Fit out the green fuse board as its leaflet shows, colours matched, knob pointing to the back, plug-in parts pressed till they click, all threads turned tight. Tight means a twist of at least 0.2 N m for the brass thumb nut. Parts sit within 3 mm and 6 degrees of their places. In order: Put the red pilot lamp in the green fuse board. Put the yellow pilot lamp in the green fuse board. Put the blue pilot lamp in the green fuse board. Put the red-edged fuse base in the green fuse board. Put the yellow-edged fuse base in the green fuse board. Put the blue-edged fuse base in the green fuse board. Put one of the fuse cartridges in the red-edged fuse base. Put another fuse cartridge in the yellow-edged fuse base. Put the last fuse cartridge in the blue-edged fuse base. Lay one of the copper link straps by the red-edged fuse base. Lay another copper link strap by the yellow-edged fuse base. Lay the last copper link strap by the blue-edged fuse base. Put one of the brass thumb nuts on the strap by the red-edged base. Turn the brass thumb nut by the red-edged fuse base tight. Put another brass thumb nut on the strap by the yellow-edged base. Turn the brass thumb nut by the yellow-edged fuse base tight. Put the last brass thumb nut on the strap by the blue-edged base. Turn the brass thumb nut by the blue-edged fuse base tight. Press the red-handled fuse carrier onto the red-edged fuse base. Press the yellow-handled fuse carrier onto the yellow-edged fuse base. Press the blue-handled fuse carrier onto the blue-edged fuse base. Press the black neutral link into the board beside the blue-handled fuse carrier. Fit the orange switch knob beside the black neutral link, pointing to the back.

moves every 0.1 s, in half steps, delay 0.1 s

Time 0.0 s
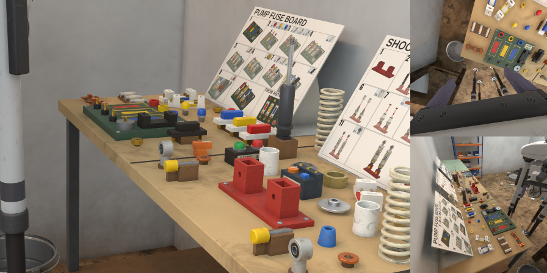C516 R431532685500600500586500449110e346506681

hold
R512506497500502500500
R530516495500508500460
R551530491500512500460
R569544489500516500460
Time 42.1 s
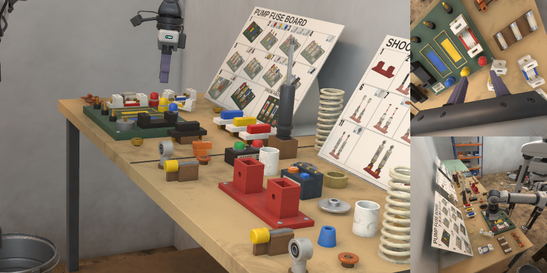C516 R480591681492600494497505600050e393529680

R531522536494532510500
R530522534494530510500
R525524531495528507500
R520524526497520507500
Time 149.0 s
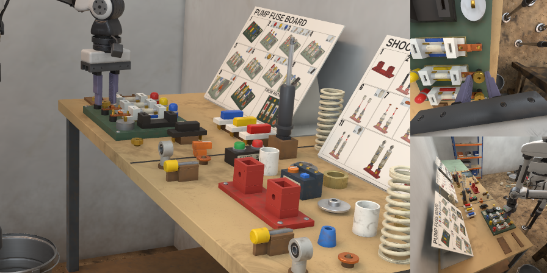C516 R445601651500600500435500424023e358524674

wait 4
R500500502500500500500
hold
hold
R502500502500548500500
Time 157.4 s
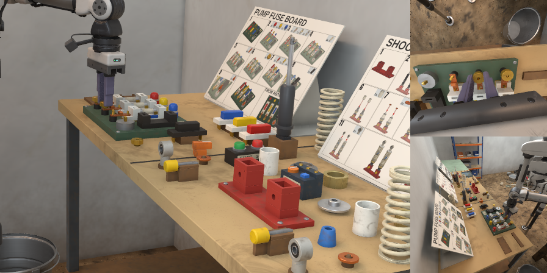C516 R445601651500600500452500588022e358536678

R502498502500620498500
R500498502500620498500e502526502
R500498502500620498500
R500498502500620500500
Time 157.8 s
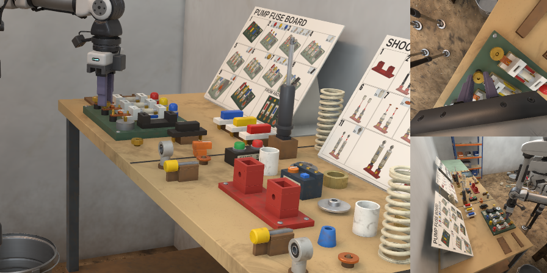C516 R445601651500600500549500587022e358541678

R502498502500620500500
R502498502500620500500
R500498502500620500500
R500498502500622500500e502524502
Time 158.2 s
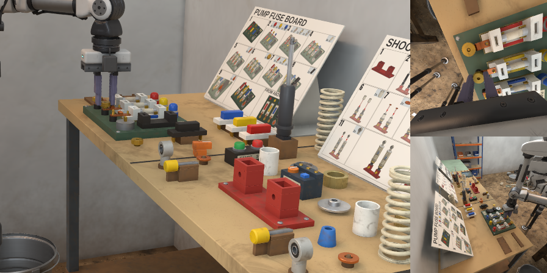C516 R445601651500600500596500527022e358544679

R500498502498622500500
R500498502498620500500
R500498502500620498500
R500498502500620498500
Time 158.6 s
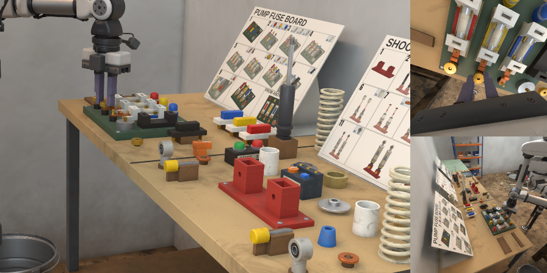C516 R445601651500600499581500441022e358548679

R500498502500620498500
R500498502500620500500
R500498502500612500511
R500498502500570498500
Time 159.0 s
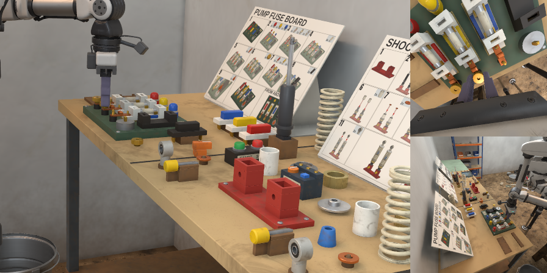C516 R445601651500600500496500400022e359550679

R500498502500526498500
hold
hold
hold
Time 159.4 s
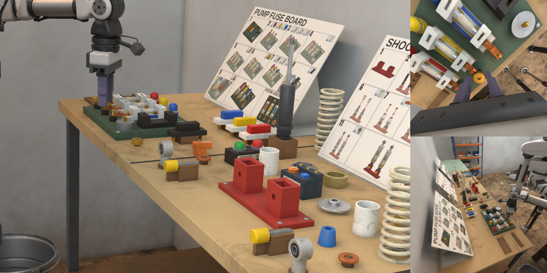C516 R445601652500600499484500401033e358551679

R500500500500490500500
R500500500500450500500
R500500498500406502500e502496502
R500500498500384502500
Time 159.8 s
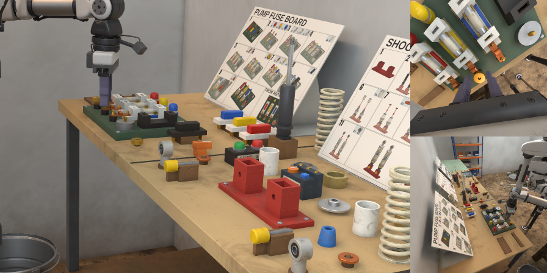C516 R445601652500600500520500402033e358550679

R500500500500380500500
R500500500500380500500
R500500500500380500500
R500500500500380500500
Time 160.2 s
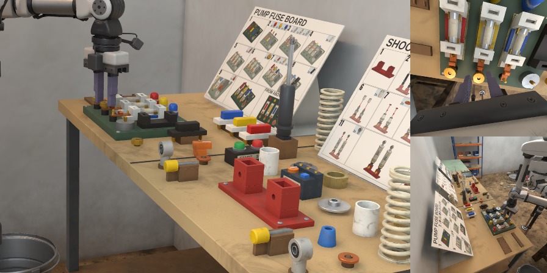C516 R445601651500600500583500445033e358548679

R500500500500380500500
R500500500500380500500e500488498
R500500500500380502500
R500500500500380500500
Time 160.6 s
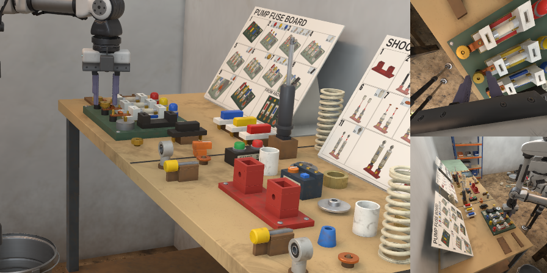C516 R445601651500600500595500531033e358545679

R500498500500380500500e498486498
R500500500500378500500
R500500500500378500500
R500500500500380500500
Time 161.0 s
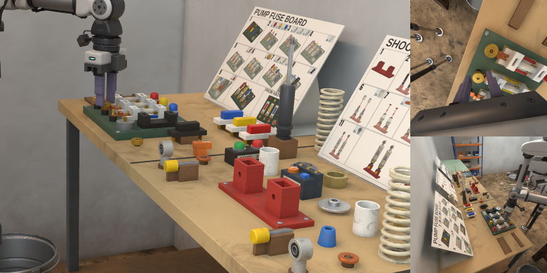C516 R445601651500600499524500597033e358540678

R500500500500380500500e502486498
R500500500500380500500
R500500500500380500500
R500500500500380502500
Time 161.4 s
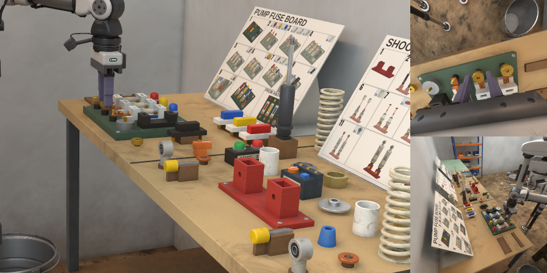C516 R445601652500600500439501579033e358536678

R500500500500380502500
R500500500500380500500
R500500500502380500467e499482496
R500500500500380500500
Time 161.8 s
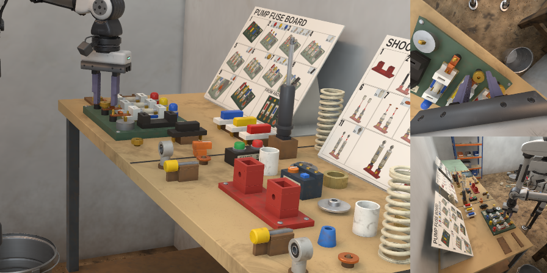C516 R445601652500600500400500502033e358531677

R502500500500388500500
R500498500500430500500
R502498500500474500500
hold
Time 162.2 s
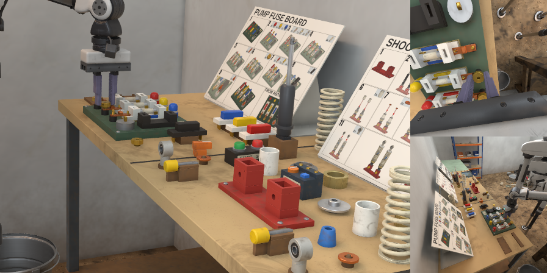C516 R445601651500600500413500451024e358528676

hold
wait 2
R502498500500552500500
R502498500500602500500
R502498500500620498500
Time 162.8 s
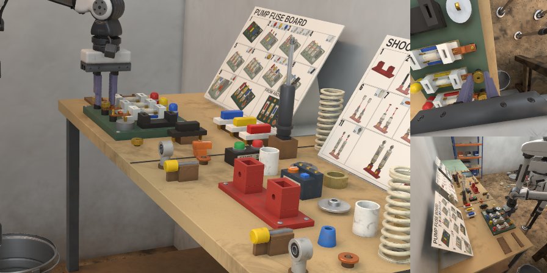C516 R445601651500600500407500463024e358528676

R502498500500622498500
R502498500500622498500
R500498500500620498500e497528503
R500498500500620498500
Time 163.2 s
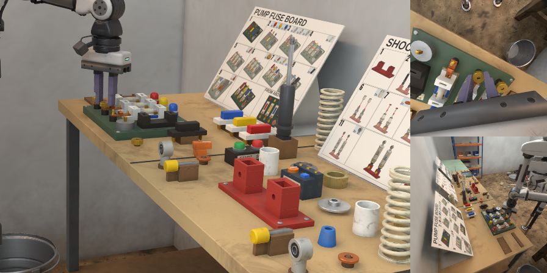C516 R445601651500600500413500549024e358533677

R500498500498620500500
R500498500498620500500
R500498500498620500500
R500498502500620498500
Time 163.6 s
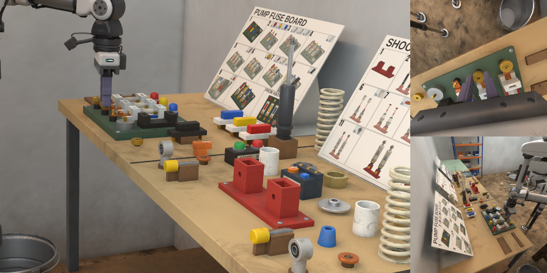C516 R445601651500600500495500600024e358539678

R500498502500620498500e498528502
R500498502500620500500
R500498502500620500500
R500498502500620500500
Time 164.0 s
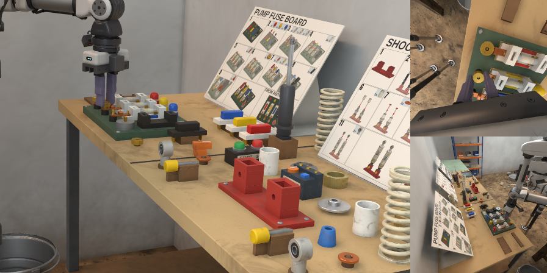C516 R445601651500600500575500566024e358544679

R500498502500620500500
R501498504500620500500
R501498504500622500500
R501498504500622500500e502516502
